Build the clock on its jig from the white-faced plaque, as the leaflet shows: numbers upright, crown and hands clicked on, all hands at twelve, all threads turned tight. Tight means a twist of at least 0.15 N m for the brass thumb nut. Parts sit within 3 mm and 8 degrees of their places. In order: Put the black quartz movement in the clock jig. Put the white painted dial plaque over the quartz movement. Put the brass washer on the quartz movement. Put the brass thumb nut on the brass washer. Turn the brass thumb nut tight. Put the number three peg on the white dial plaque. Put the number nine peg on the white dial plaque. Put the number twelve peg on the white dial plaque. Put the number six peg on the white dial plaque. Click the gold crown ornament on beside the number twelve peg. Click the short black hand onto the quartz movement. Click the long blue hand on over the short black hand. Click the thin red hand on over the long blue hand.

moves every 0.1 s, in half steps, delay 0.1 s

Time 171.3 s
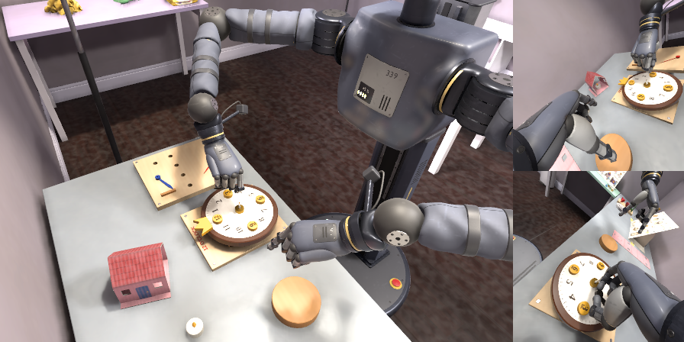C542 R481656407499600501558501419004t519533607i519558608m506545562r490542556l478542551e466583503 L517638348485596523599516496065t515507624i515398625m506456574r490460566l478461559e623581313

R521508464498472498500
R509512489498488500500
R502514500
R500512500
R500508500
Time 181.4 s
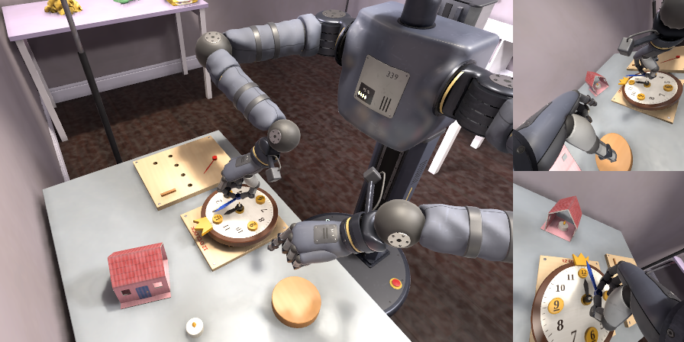C542 R484657400500600500400500509004t518533607i518559608m506545563r490542556l478542551e468587463 L517638348485596524599516496065t515507624i515398625m506456574r490460566l478461559e623581313

R498512500500500500500
R500506500
R502502500
hold
hold
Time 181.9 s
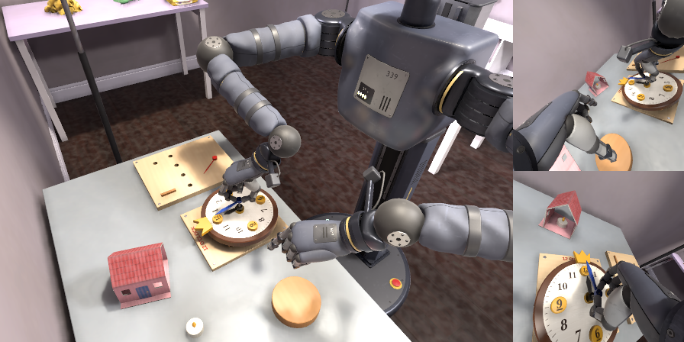C542 R485659400500600500401500510004t518533607i518559608m506545563r490542556l478542551e468589462 L517638348485596523599516496065t515507624i515398625m506456574r490460566l478461559e623581313

hold
hold
hold
R500500502500512500500
R500500504500522500500
R502502504500522500500
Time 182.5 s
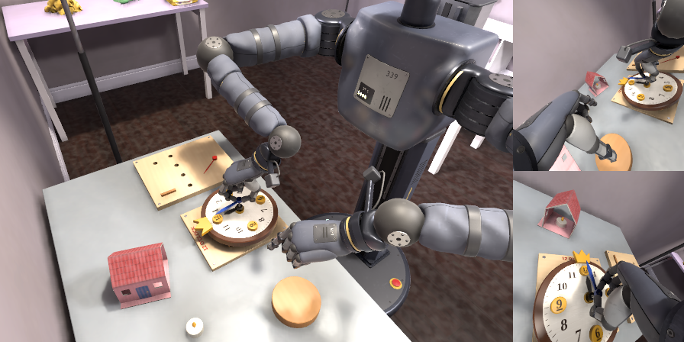C542 R485659400500600500401500514004t518533607i518559608m506545563r490542556l478542551e469589461 L517638348485596523599516496065t515507624i515398625m506456574r490460566l478461559e623581313

R502504502500518500500
R500510500
R500518500
R500522502
R500518500
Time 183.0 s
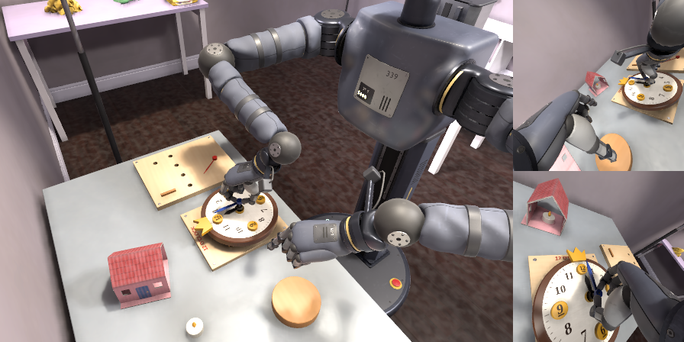C542 R485662400500600500403500526004t518533607i518559608m506545563r490542556l478542551e470593459 L517638348485596523599516496065t515507624i515398625m506456574r490460566l478461559e623581313

R500510500e502498494
R500504500
hold
hold
hold
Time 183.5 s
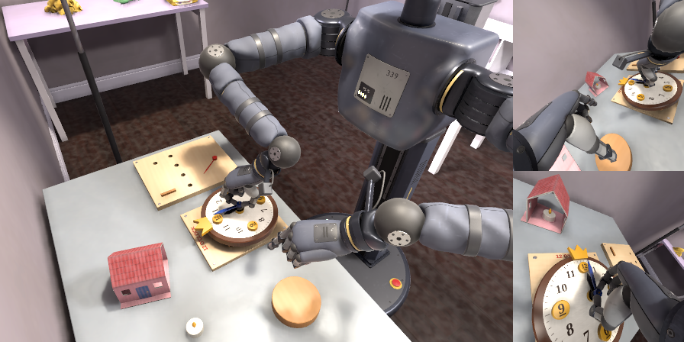C542 R485664400500600500403500526004t518533606i518559608m506545563r490542556l478542551e470593459 L517638348485596523599516496065t515507624i515398625m506456574r490460566l478461559e623581313

R500504500500496500500
R500504500500492500500
hold
R500502500500496500500
Rt501518490i504481487r500501500
hold
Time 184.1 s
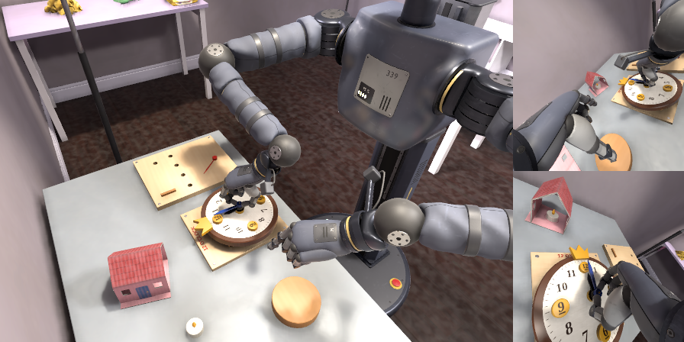C542 R485664400500600500402500522004t519533606i518559608m506545563r490542556l478542551e470592459 L517638348485596523599516496065t515507624i515398625m506456574r490460566l478461559e623581313

hold
R500508500
R500510500
R502514500
R502516500
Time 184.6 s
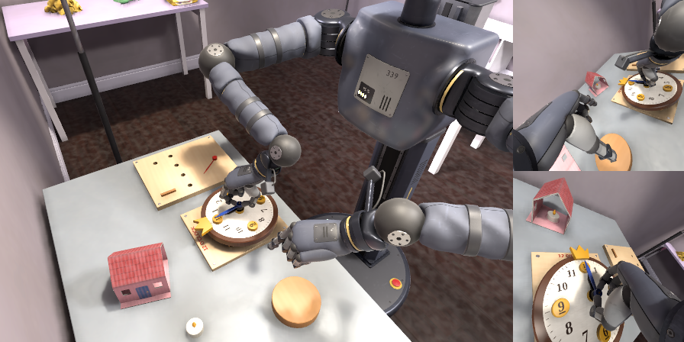C542 R485664400499600500402499522004t518533606i519559608m506545563r490543556l478542551e470593460 L517638348485596523599516496065t515507624i515398625m506456574r490460566l478461559e623581313

hold
hold
R500510500
R500506500
R500504500500504498500
